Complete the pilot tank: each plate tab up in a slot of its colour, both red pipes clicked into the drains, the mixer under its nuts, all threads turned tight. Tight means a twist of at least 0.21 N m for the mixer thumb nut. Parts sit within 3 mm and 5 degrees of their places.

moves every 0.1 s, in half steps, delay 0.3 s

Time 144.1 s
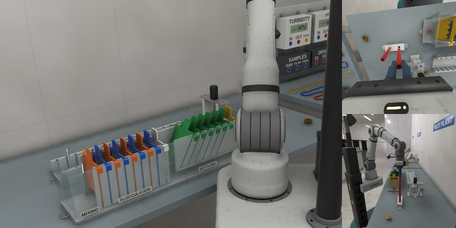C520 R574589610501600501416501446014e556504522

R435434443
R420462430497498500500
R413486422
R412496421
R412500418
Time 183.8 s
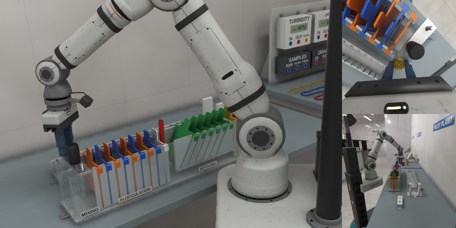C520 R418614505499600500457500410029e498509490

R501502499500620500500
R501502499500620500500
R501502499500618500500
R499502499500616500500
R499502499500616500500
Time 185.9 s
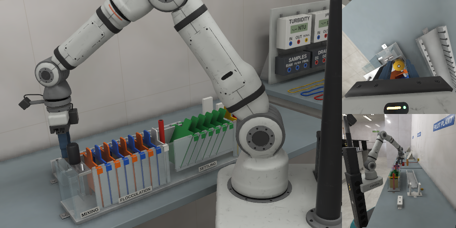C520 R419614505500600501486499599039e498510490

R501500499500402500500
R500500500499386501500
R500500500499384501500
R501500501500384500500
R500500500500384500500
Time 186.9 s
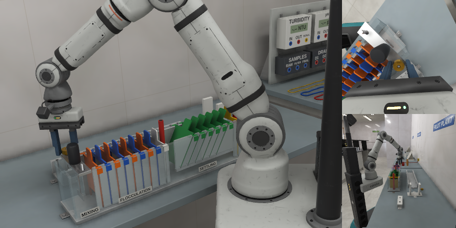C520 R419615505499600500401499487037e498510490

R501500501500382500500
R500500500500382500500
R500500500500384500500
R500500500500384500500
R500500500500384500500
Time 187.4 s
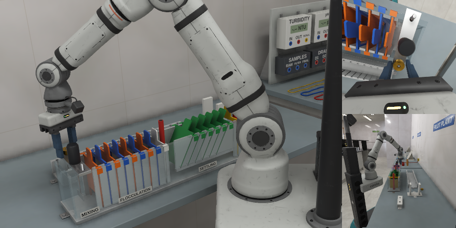C520 R419615505499600500459500409037e498510490

R500500500500384500500
R501500499500384500500
R501498499500382500500
R500498500500382500500
R500500500500384500500
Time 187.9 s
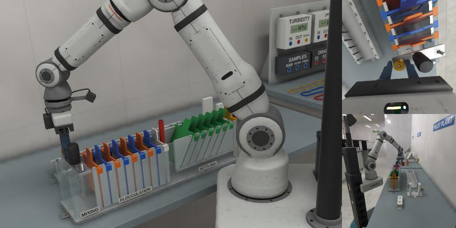C520 R418615505499600500555500416037e497510490

R501500501500384500500
R501500501500384500500
R500498500500382500500
R500500500500382500500
R500500500500390500492
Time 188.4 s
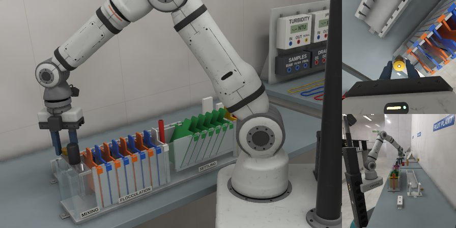C520 R419615505500600500600500503037e497510490

R500500500499422501500
R500500500499458501500
R500500500500492500492
R500500500500516500492
R500500500500556500500
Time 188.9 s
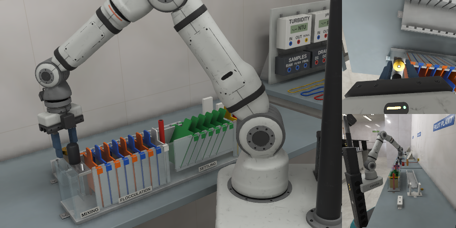C520 R419615505500600500563500577030e497510490

R500500500500594500492
R500500500500616500500
R500500500500620500500
R500500500500620500500
R500500500501620499500
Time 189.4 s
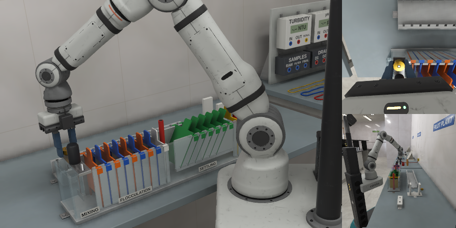C520 R419615505500600500590500544029e497510490

R499498499501620499500
R499498499500620500500
R499498499500620500500
R499498499500622500500
R499498499500620500500
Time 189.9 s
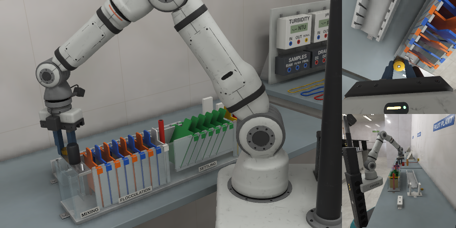C520 R419615505500600501583501445029e497510490

R499498499500620500500
R497498500500620500500
R497498500500620500500
R499498501501620501500
R499498501501620501500
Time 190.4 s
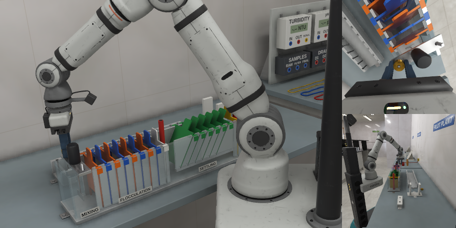C520 R419615505500600500494500400029e497510490

R499498501500620500500
R499498501500620500500
R499498501500622500500
R499498501503620500500
R499498501501620499500
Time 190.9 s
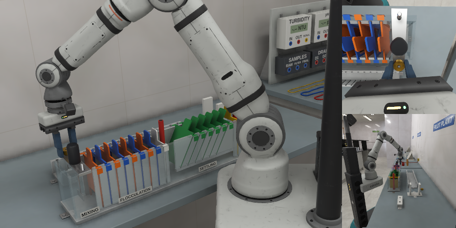C520 R419615504500600500411500455029e497510490

R499498501500620500500
R500498500500620500500
R500498500500620500500
R500498500500620500500
R500498500500614500500
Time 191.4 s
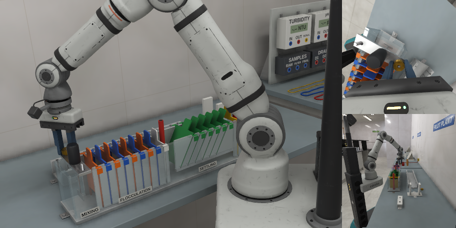C520 R419615504500600500416500555029e497510490

R500498500500574500500
R500498500500532500500
hold
hold
hold
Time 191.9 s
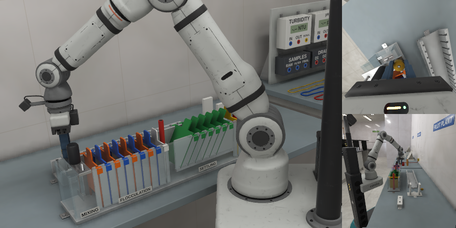C520 R419615505499600500485500599029e497510490

hold
R500496500
hold
hold
R500496500500498500510
R500496500500498500508
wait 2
R501500499500476500500
R501500499500432500500
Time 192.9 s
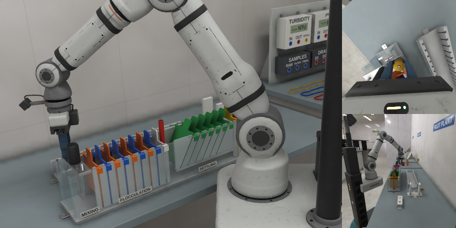C520 R418615505499600500486500599039e498509490

R500500500500396500500
R501500501500382500500
R501500501500380500500
R500498500500380500500
R500498500500380500500
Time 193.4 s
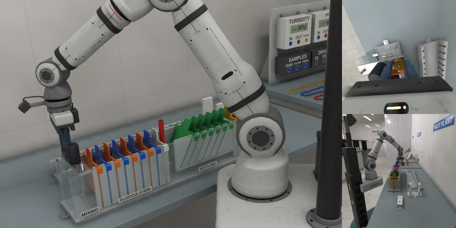C520 R418615504499600500440499580037e497510490

R500500500500380500500
R501500499500380500500
R500500500500380500500
R500500500500380500500
R500500500500380500500
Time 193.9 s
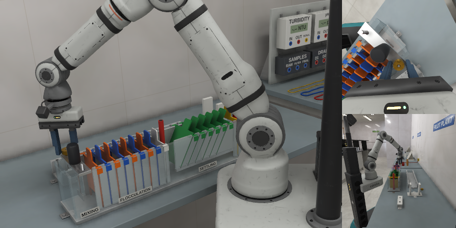C520 R419615505499600501401499488037e498509490

R500500500500380500500
R500498500500380500500
R500498500500380500500
R500500500500380500500
R500500500500380500500
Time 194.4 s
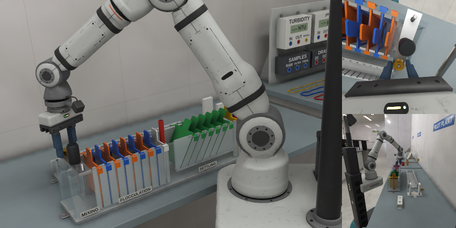C520 R419615504499600501461500408037e498509490

R500500500500380500500
R501498501500380500500
R501500501500380500500
R500500500500380500500
R500500500500380500500
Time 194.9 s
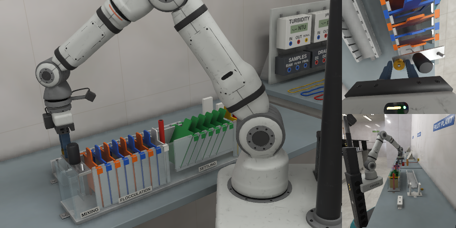C520 R419615505499600500568501426037e498509490

R501500499500380500500
R501500499500380500500
R500500500500380500500
R500498500500380500500
R500498500500400500492
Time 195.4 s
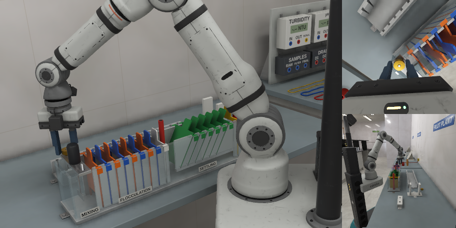C520 R419615505500600500599500511037e497510490

R500498500500438500500
R500500500
R500500500500502500492
R500500500500536500500
R500500500500578500500
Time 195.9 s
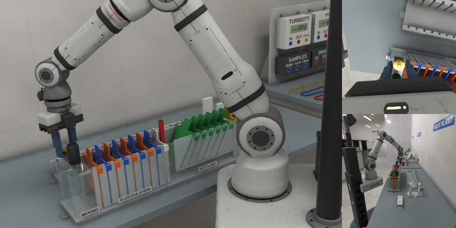C520 R419614505500600501562500579029e497510490

R500500500500608500492
R500500500501618501500
R500500500501620501500
R500500500500620500500
R500500500500620500500
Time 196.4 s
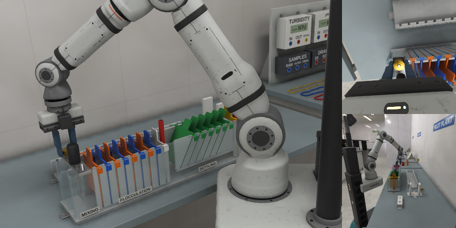C520 R419614505500600500594500535029e498509490

R500500500500620500500
R500500500500620500500
R500500500500622500500
R500500500500620500500
R500500500500620500500
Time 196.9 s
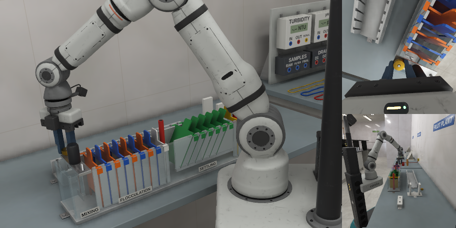C520 R419615505500600501577501436029e498509490

R500500500500620500500
R500500500500620500500
R500500500500620500500
R500500500500620500500
R500500500500620500500
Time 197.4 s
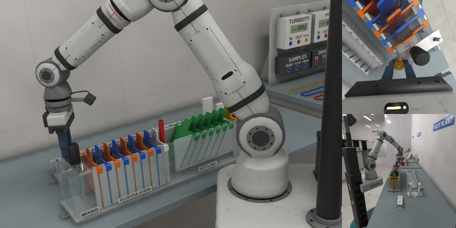C520 R419615505500600500484500401029e498509490

R500500500500620500500
R500500500501620499500
R500500500501620499500
R500500500500620500500
R500500500500622500500
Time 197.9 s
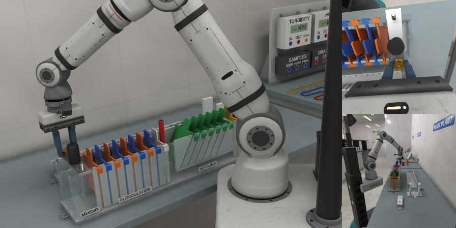C520 R419615505499600500407499464029e498509490

R500498500500622500500
R500498500500620500500
R500498500500620500500
R500498500500620500500
R500498500500596500500
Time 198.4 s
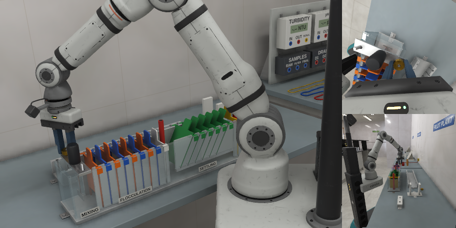C520 R419615505499600500423499563029e498509490

R500498500500550500500
hold
R500498500500502500500
hold
hold
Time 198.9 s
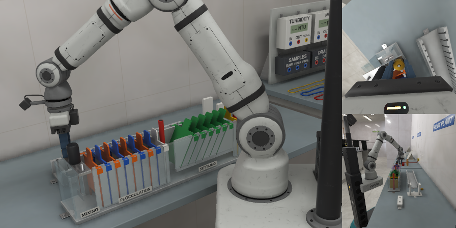C520 R419615505499600500486500599028e498509490

R500498500500500500510
R500498500500500500508
hold
hold
R500500500500492500500
R500500500500452500500
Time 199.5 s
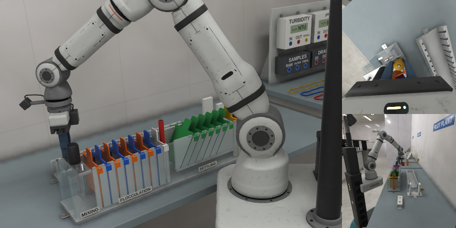C520 R419614505499600500486500599037e498509490

R500500500500410500500
R500500500500386500500
R500500500500382500500
R501500499500380500500
R501500499500380500500
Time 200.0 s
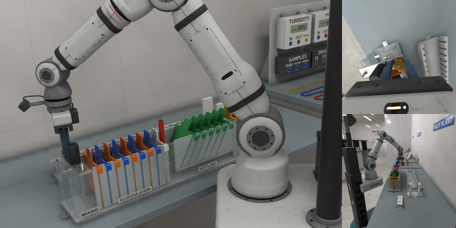C520 R418615505499600500440499580036e498509490

R500500500500380500500
R500500500500380500500
R500500500500380500500
R501498501500380500500
R501498501500380500500
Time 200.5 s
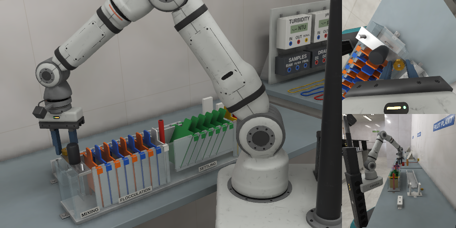C520 R419615504499600500400499499036e498510490

R500500500500380500500
R500500500500380500500
R500500500500380500500
R500500500500380500500
R500500500500380500500
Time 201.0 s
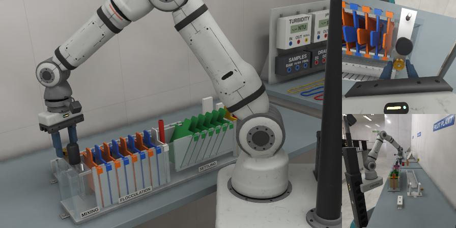C520 R419615505499600500451500413036e498509490

R500500500500380500500
R500498500500380500500
R500498500500380500500
R500500500500380500500
R501500499500380500500
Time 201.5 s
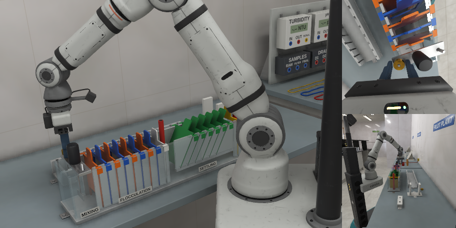C520 R419615505499600500551500414036e498510490

R501500499500380500500
R500500500500380500500
R501500501500380500500
R501500501500380500500
R500498500500386500492
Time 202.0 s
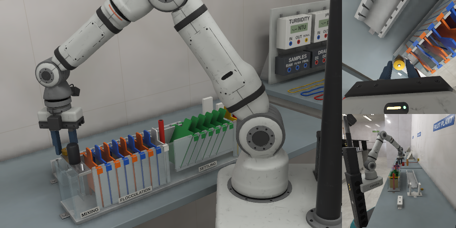C520 R419615504500600500600500501036e497510490

R500498500500418500500
R500500500499458501500
R500500500499492501500
R500500500500516500492
R500500500500556500500
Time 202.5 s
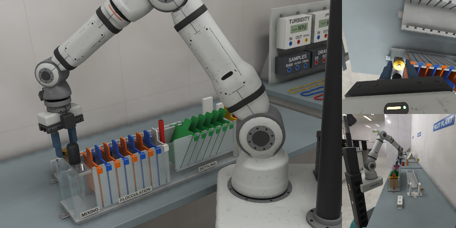C520 R419615505500600501563500578031e498510490

R500500500500594500492
R500500500500616500500
R500500500500620500500
R500500500500620500500
R500500500501620499500
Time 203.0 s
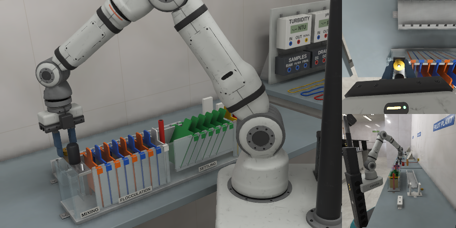C520 R419615505499600500590500544028e498510490

R499500499501620499500
R499500499500620500500
R499498499500620500500
R500498500500622500500
R500498500500620500500
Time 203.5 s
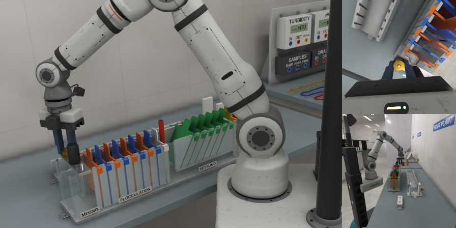C520 R419615505500600501583501445028e498510490

R500498500500620500492
R500498500500620500500
R500498500500620500500
R500498500500620500500
R500498500500620500500
